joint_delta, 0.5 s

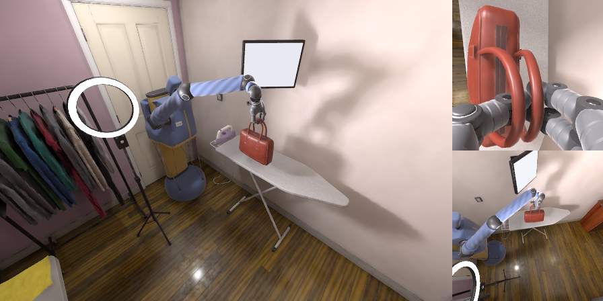R joints 131 -1 -140 40 -59 84 67, 975 33 1289, -3 43 -90, 19 89 42, 0, tips 0 -7 176, 15 8 178, -15 4 175. Torso joints 528. Camera 1464 -1001 1839, -49 65 -59, 80 60 0

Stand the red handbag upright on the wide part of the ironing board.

R462468555490504456504500t500508497i500493497m500492496
